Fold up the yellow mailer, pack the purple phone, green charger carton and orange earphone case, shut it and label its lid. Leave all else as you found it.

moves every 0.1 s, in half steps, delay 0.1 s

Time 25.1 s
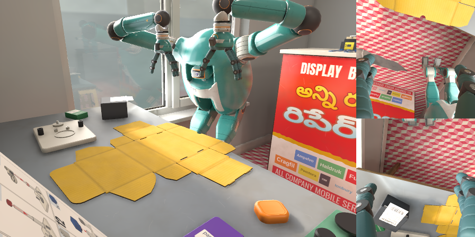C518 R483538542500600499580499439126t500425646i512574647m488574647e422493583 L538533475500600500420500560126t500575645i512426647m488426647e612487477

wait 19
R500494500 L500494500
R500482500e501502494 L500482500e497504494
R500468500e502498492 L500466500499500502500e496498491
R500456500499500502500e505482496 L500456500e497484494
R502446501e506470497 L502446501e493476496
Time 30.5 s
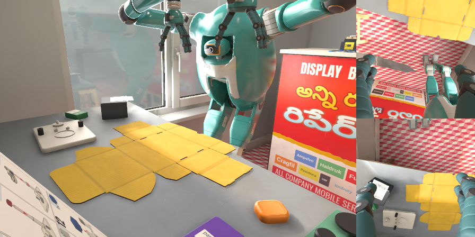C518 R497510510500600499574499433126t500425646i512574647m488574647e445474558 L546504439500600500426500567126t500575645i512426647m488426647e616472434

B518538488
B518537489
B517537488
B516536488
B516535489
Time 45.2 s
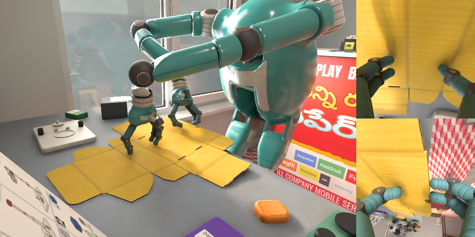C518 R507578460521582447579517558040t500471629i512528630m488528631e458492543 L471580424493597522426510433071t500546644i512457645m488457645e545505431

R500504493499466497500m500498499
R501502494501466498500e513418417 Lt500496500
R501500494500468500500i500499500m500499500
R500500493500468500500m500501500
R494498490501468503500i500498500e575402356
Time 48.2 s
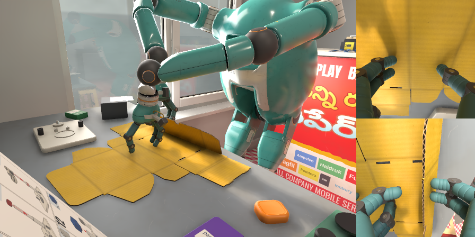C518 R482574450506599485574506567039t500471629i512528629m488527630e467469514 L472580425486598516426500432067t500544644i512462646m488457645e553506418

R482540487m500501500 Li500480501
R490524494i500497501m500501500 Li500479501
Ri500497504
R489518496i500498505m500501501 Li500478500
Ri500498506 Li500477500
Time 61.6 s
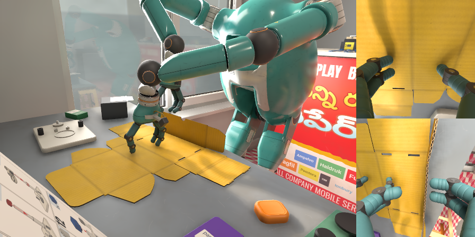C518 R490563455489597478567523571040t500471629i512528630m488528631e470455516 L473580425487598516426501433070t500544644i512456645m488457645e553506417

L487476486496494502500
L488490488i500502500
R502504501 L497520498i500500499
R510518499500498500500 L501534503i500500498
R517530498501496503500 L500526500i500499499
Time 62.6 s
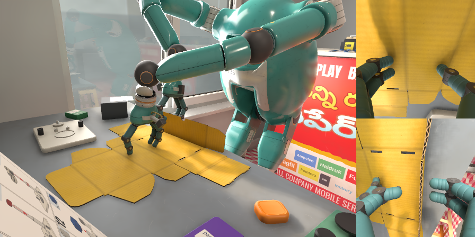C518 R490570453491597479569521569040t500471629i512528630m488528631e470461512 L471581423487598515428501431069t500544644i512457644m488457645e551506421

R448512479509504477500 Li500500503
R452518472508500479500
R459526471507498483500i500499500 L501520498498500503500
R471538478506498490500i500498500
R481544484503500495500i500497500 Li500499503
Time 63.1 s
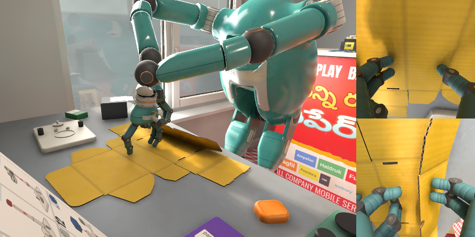C518 R479575447507599486572505569041t500471629i512530630m488528631e467472514 L471581423486598515428501431069t500544644i512458644m488457645e551506420

R489532491501500498500i500496501
R491524495 Li500498503
hold
Ri500495504 Li500496503
Ri500494505
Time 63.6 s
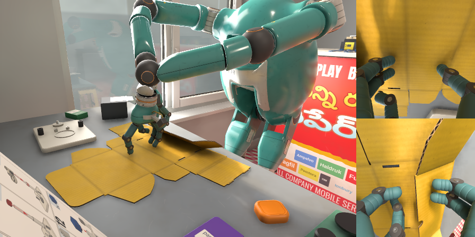C518 R479577447509599488573502569041t500471629i512531628m488529630e467475513 L471580424486598515428501431068t500544644i512459645m488457645e551506420

Rm500498502 Li500495503
hold
Ri500493506m500498502 Li500494503
Rm500498502 Li500494502
Ri500493506 Li500493502
Ri500492506m500499502
Ri500492506
Ri500492506 Li500492502
hold
Ri500492506m500499501
Li500491501
hold
Ri500491505m500499500 Li500491501
Li500490502
Li500490502
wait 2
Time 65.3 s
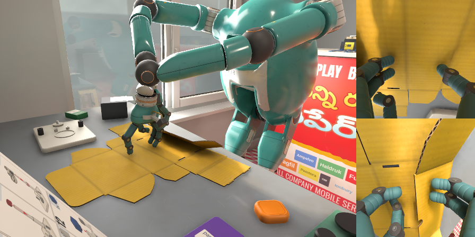C518 R479576447509599488573501569041t500471629i512530630m488528631e467475513 L471580423486598515428500431069t500544644i512458645m488457645e551506420

Ri500490505m500499499
Li500490502
Li500489502
Rm500500499
Rm500501500
hold
hold
Ri500489505 Li500489501
Li500488501
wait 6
Ri500488504
hold
Li500488502
hold
hold
Li500487501
hold
R494522494
R506504506492498507500
R519482516488498512500
R530464524488496516500
R537452528489494519500i500496500e519420504
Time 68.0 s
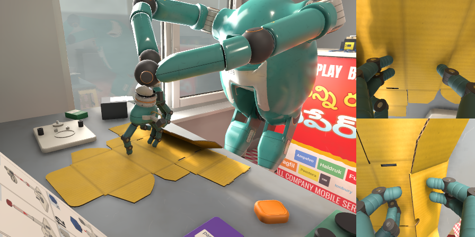C518 R481573449504599484572508569036t500471629i512521634m488528631e468466514 L470581423486598515428501431070t500544644i512455645m488457645e551506420

R540450530491494520500i500500498e522426501
R539458528493494519500i500502498e510456510 L503522502i500490502
R525476517497496512500i500507497e501484510 Li500490502
R509494505500498504500i500508498e497500505 Li500491502
hold
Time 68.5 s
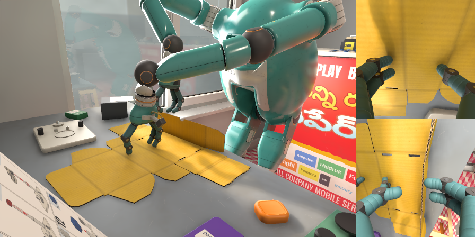C518 R490562456489597478566524571037t500471629i512523632m488528631e470455516 L470580423486598515428500431070t500544644i512455645m488457645e551506420

hold
R498502499 Li500492501
R498498503t500497500i500504500m500503500 L505518503
R495472520499498497500t500493505i500512509m500511509 L523496509499500502500
R492450542500494493500t500488513i500513514m500513515 L546474513
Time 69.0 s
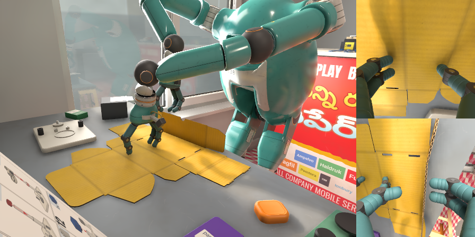C518 R490561456489597478566523571043t500470630i512529631m488529631e469453520 L471580423486598515428500431070t500544644i512455646m488457645e553506417

R495466564495480481500t500489513m500510511 L571468518502500501500i500499500
R501500582492468470500i500505506m500505506 L587484525i500506499
R501524586491464464500t500497503e461560639 L578510525i500508499
R500532583490464466500e470578635 L562522520
R500540579489466468500e484580615 L538528515502500497500e521506484
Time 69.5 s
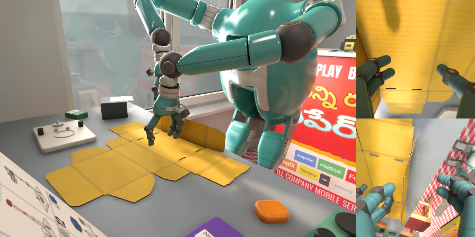C518 R489558476516595472552516584069t500457644i512543645m488543645e461461553 L490577429486598515428500431070t500544644i512455646m488457645e569504399

R503546571489464468500t500499500e494584594 L518528508
R500562551492474477500e495574548 L504526505
R497582526499488490500 L502526504
R486568501 L503524502
R465526480502500501500
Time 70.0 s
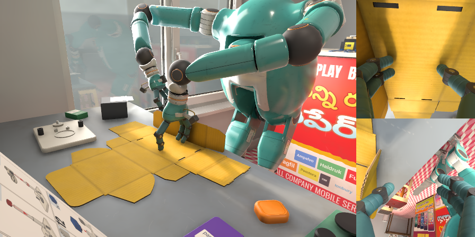C518 R488574489540588472536513593070t500456644i512543645m488543645e459478563 L494581431487598516428502431069t500544644i512457644m488457645e570505399

R458506469505506503500 L502522501i500500502
R460502465511510504500
R469500459514512504500 Lt500501500
R475500451514512504500
R486502448514510504500 Li500500503
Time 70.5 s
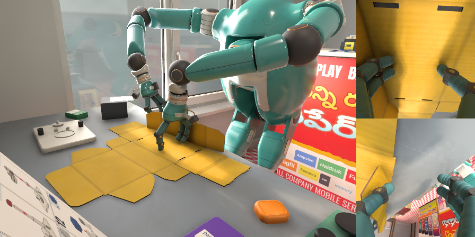C518 R479575480536590477542507590070t500456644i512543645m488543645e458479553 L494581431488598516428502431069t500544644i512457644m488457645e570505399

R497502445516512505500
R510506448512512507500
R516508452507512508500 Li500500503
R527506458506512510500e510482443
R535502465507512511500t500498500e514476436
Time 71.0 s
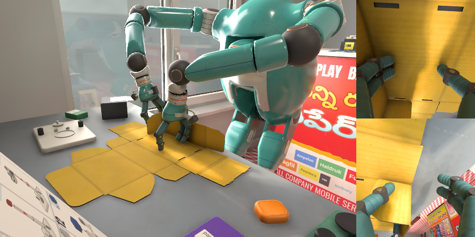C518 R481576467529594483552500585069t500457644i512543645m488543645e459477535 L494581431488598517428503431069t500544644i512457645m488457645e569505399

R542502471507508511500e516474440
R546504481507502511500 Li500499503
R548502493506500510500 Lt500500501
R548504505505500507500
R535502507
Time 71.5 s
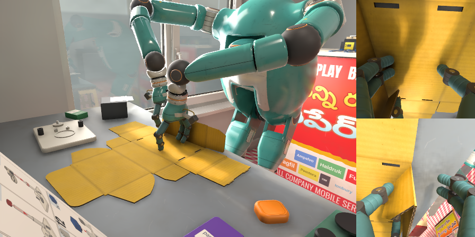C518 R493576462518598487556500583071t500455644i512543645m488543645e464471522 L494581430488598517428503431069t500544644i512457645m488457645e569505399

R514500504502500501500
hold
R498502499t500501501 Li500498502
hold
Rt500502500 Lt500501500
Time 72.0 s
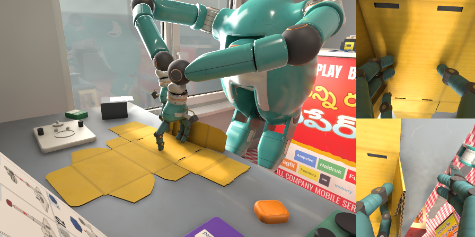C518 R497577462517598489556500583072t500454644i512543645m488543645e464471520 L494581430488598517428503431069t500544645i512457646m488457645e569505399

hold
Rt500502500
Rt500502500
hold
hold
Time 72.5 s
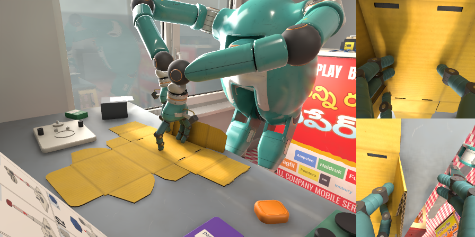C518 R497577462517598489556500583071t500456645i512543645m488543645e464471520 L494581430488598517428503431069t500544644i512457645m488457645e569505399

Lt500501499i500498501
R488494488
R477482473t500502499
R470474464 Lt500501500i500497502
R470474464
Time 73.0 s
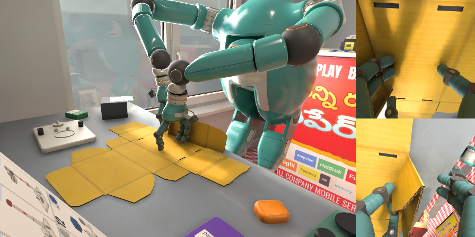C518 R493573458517598489556500583069t500457644i512543645m488543645e464470520 L494581431488598517428503431069t500544643i512457645m488457645e569505399

R470474464t500499500
R471472467 Lt500501501
R478480478
R490490490
R503484506
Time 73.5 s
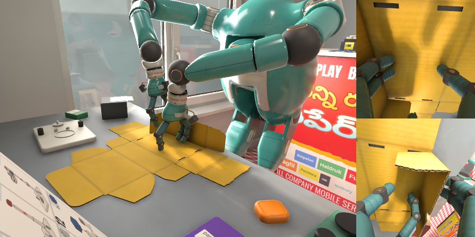C518 R487567451517598489556500583070t500457644i512544646m488543645e465470519 L494581430488598517428503431069t500544644i512457645m488457645e569505399

R515462518 Li500497503
R513444521
R504436514e503456523
R497456505
R497482501
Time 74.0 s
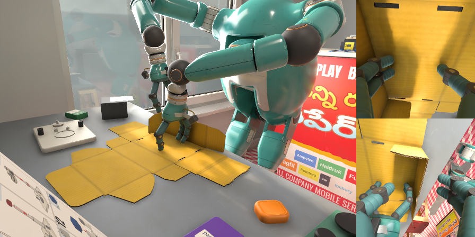C518 R489554455517598488556500583070t500456644i512544646m488543645e465460525 L494581430488598517428503431069t500544644i512457645m488457645e569505399

hold
hold
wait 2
R467504504496476502500t500503495i500494492m500494492 L492494477503500499500i500496502
R435506508494450503500t500509491i500488485m500488485 L484468452505498496500
R425506510494442503500t500512487i500489487m500489487 L470462425507498495500i500500499
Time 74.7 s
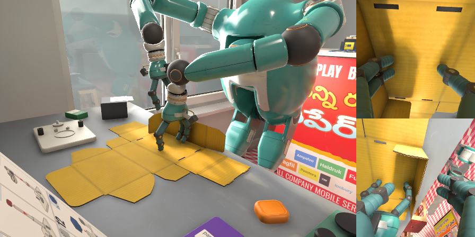C518 R484554456517598489545502589063t500459641i512539641m488538641e463463528 L493579427490598519428506431071t500545644i512454647m488457645e569503399

R427506511493442505500t500509490i500496493m500497493 L466480411507500495500t500499500i500503499
R428508512493442505500t500506494i500497498m500497498 L474508429505500496500i500503499
R429508510491442504500t500502501i500500499m500500499 L483528458502500497500i500502499
R432512505491442504500t500500505i500494498m500494498 L492532482i500501499
R438518496493440505500t500496502i500498500m500498500 L499528495
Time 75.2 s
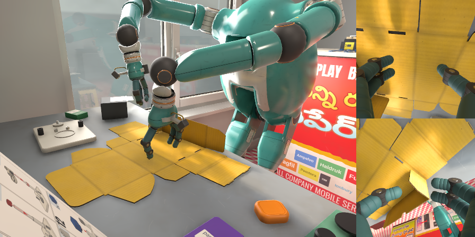C518 R464555459518598491492511599042t500471631i512530631m488530631e461471533 L487579410494597523429513431069t500544644i512457646m488457645e562505406

R449528480493440505500t500503497i500499500m500499500
R456536468493442505500t500510493i500496499m500496499 Lt500501500
R460544458492440507500t500500497i500501500m500501500 L504512500t500502500
R464546454492440507500t500498500i500501500
R466548450491442504500i500502501m500502501
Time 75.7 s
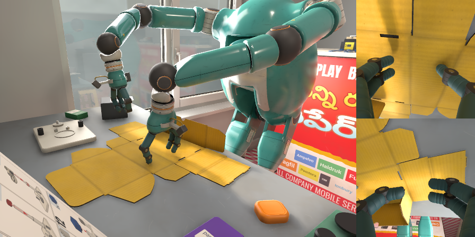C518 R451564451517598493440516578036t500474628i512527630m488527630e463484521 L486580410493597522429511431068t500543644i512457645m488457645e562505406

R469548454491446504500 Lt500503501
R479560472495466504500t500499500
R492566491498488503500
R498556499
R498536499 Lt500504501
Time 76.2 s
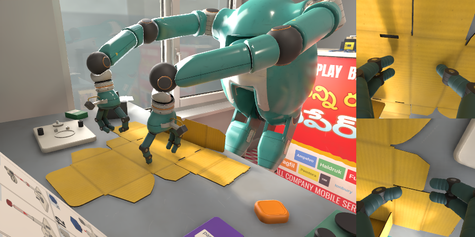C518 R446579444517598494418517555040t500471629i512528631m488528631e470498509 L486580410493597522428510431068t500543644i512457645m488457645e562505405

R498526499
R499520497
R499512497
Lt500504501
hold
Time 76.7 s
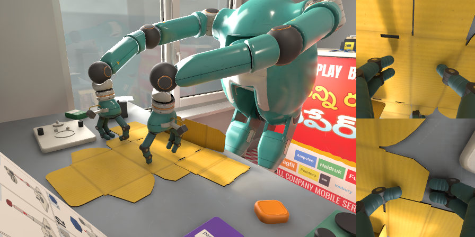C518 R445584444515599493418516555039t500471629i512527629m488528630e471500508 L486580410493597522428510431069t500544644i512457645m488457645e562505406

Ri500502502
Lt500504500
R503506495i500502503
R506504490i500503503m500501501
R510504487 Lt500505501
R513506486i500502503
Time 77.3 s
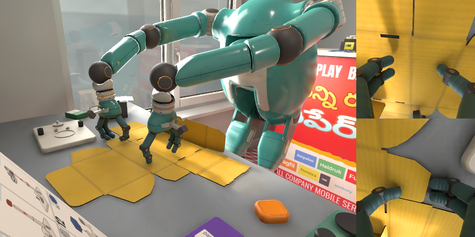C518 R446583443515599493418516555040t500471629i512529630m488528631e471500507 L486580410493597522429510431069t500544644i512457645m488457645e562505405

R510506490
hold
Ri500498502
Ri500497502
hold
R506506494i500496502 Lt500505500
R506502494i500495502
hold
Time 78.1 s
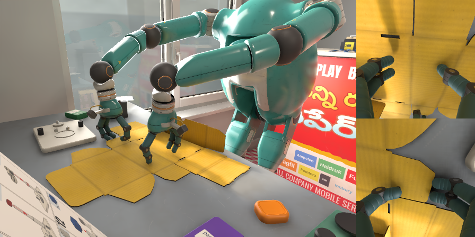C518 R447583442515599493418516556042t500471629i512531632m488528631e471499507 L486580410493597522429510431069t500544644i512457645m488457645e562505405

R506502494i500494501
R506498494496500500500i500494500
R506494494493500500500i500493500e486482515
Ri500492498
R506498494497500501500i500491497
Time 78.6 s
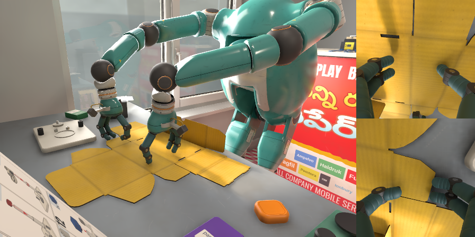C518 R447582442514599491418517555042t500471629i512531633m488528631e469497509 L486580410493597522429510431069t500544644i512457645m488457645e562505405

R507498495493502505500 L502510501
R507494495486502508500i500491496 Lt500505501
R507494495483502509500i500490496
R507494495483502509500i500490496
R508496493488500505500i500490496
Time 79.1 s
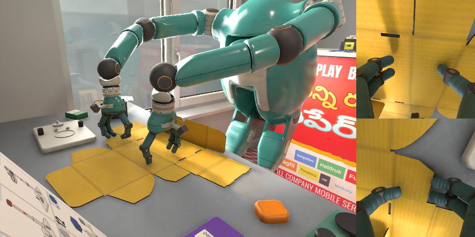C518 R447581442505598480419516556041t500471629i512530632m488528631e465492518 L486580409493597522429510430070t500544644i512457645m488457645e562505405

R508498493495500501500i500490496
R508500493491500504500i500490495 Lt500504501
R511500493485502510500
R511498493481502512500
R511496493481502510500 Lt500504501
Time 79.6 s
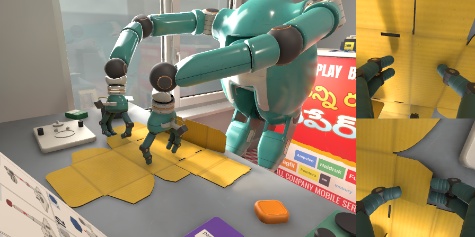C518 R447580441497595469419516556041t500471629i512529630m488528631e462489523 L486580409493597521429510430070t500544644i512457645m488457645e562505405

R509498492488500505500
R508500493494500503500i500490497 Lt500503501
R508500493486502508500
R509500492478504515500
R510502490475508515500
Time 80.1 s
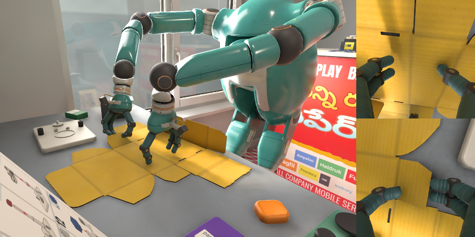C518 R447579441487589457419516557040t500471629i512528630m488528631e461486527 L486580409493597521429510430070t500544645i512457645m488457645e562505405

R513504489476514514500 Lt500503500
R513504486482522511500i500491498e497526512
R508502486487528506500e501530503 Lt500502500
R507498483491530504500i500492499
R506498482496532502500
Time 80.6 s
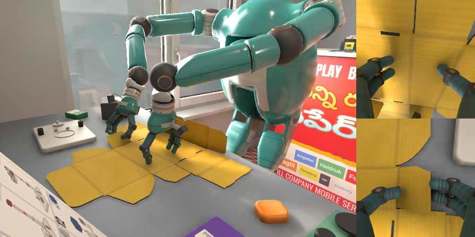C518 R447579439468581451432517571040t500471629i512528630m488528631e460492530 L486580409493597521429510430069t500544644i512457645m488457645e562505405

R505500484499534502500
R504502486498534499500
R501502487498534499500i500492499
R501500487500534500500
R501500487499534502500 Lt500501501
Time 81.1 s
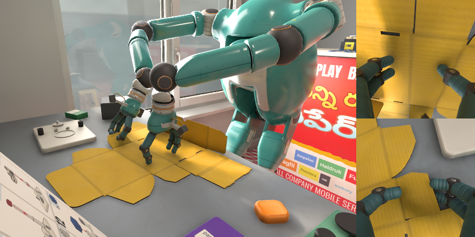C518 R446580438454581463458517589040t500471629i512528631m488528631e463497524 L486580409493597521429510430070t500544644i512457645m488457645e562505405

R501500487497532501500
R502500489498520499500e511502474
hold
Ri500492498m500499499
hold
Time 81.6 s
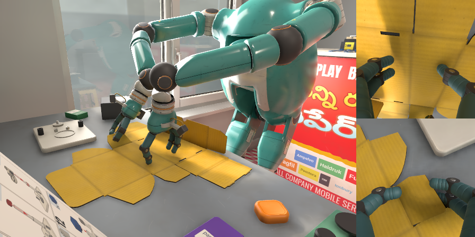C518 R445579438448581471473517595040t500471629i512528631m488529631e465498519 L486580409493597521429510430069t500544644i512457645m488457645e562505405

R504500493499500497500
R496500495504502486500
R488498497504502472500m500499500
R492494498507496460500i500494498 L501514505t500501500
R500490496509488449500 L501516505
R509486492507478448500i500498499 L503518506t500501500
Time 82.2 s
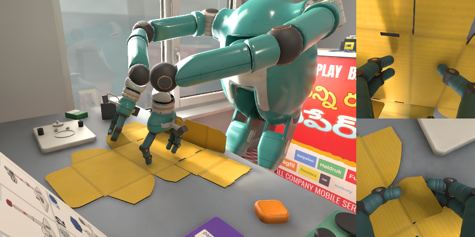C518 R444579438469591474475518595038t500471629i512523629m488528631e464495521 L486580409493597521429510430069t500544644i512457645m488457645e562505405

R517486487505468452500i500499500 L503520506
R523488484504458461500i500501500 Lt500501501
R529488482503450471500i500501500
R533486480505448484500i500502501
R537486473507452495500i500502501
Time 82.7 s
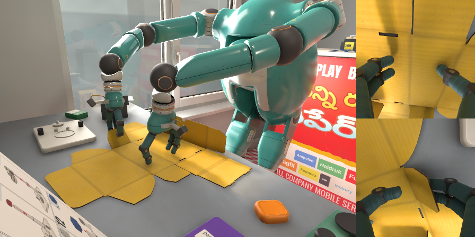C518 R450575434512596475450527582038t500471629i512525629m488528631e467499515 L486580409492597521429509430068t500543643i512457645m488457645e562505405

R538492467511466504500i500502501 Lt500502502
R539502465515480511500
R536514463515490514500i500501500
R530526464514498515500 L505520507
R525538468513500514500
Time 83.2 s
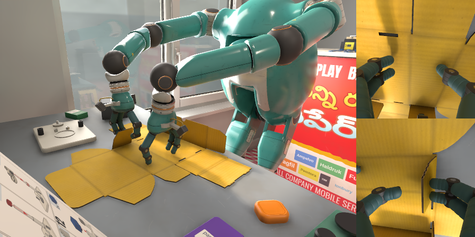C518 R461576426510599490431514571040t500471629i512528630m488528631e477499499 L486580409492598521429509430068t500543644i512457645m488457645e562505405

R520542474510500510500i500500501
R511528485506500506500 Lt500503501
hold
hold
hold
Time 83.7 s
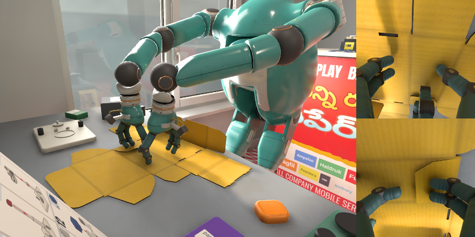C518 R465582422503600496431505572040t500471629i512528631m488528631e485503492 L486580409492598521429509430068t500543644i512457645m488457645e562505405

hold
R481470517492500493500
R464438534486500485500
R456422544484500484500i500500499
R464428546486498485500i500500499 Lt500504501
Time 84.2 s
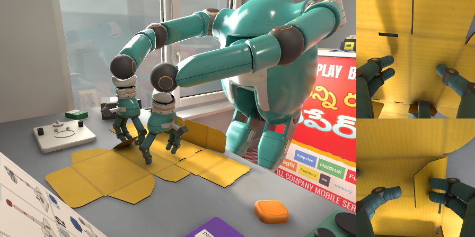C518 R460573427510599489431514571040t500471629i512528631m488528631e472496505 L486580409492598521429509430068t500543644i512457645m488457645e563505405

R467448562494496490500
R465474577502492497500 L505516507505502496500
R466490578504490498500 L511502513499502502500t500504502
R472498572504490498500 L517484519491502508500
R476500569503492499500 L516478516488500512500
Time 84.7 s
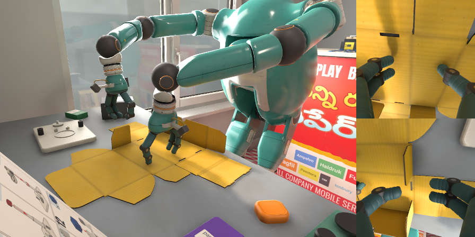C518 R451563445515598487428520566040t500471629i512528630m488528631e462491524 L487580410490598518428505430072t500547645i512457645m488457645e567504400

R475502578503490499500 L510502510t500498499
R477512591503488499500 L506530506t500497499
R483524592504490500500 L501534503
R493532588504490500500 L500522500t500499499
R498538587503488499500 L503522502
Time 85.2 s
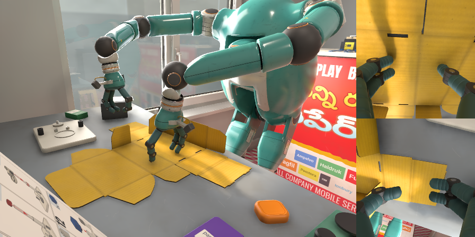C518 R446565468515598491421518559040t500471629i512528630m488528631e458490544 L489581412486598514429500430070t500544645i512456644m488457645e569504399

R497546572503490499500 L502520501499500502500i500501502
R498562538
R501568510 Li500500503
R499550497
R498532499 Li500500504
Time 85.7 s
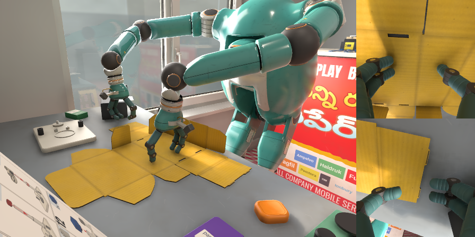C518 R446580481516599493418517555040t500471629i512528630m488528631e459496550 L489581412486598515428501430070t500544644i512457643m488457645e569504399

R498524499
R498518499
Rm500501500
Ri500502502 Li500500503
Ri500502503
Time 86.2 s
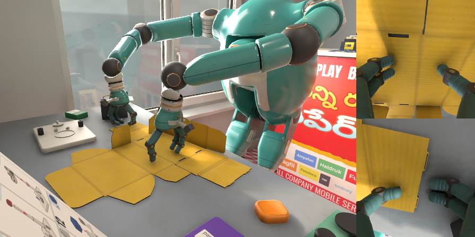C518 R445584481515599493418516556039t500471629i512526628m488527629e459497549 L489581412487598515428501430069t500544644i512458645m488457645e569504400

Rm500502502
R504510493i500503504
R510506483m500503502 Li500499502
R517504475i500503504m500503502
R515506479i500502504
R511508485 Li500499502
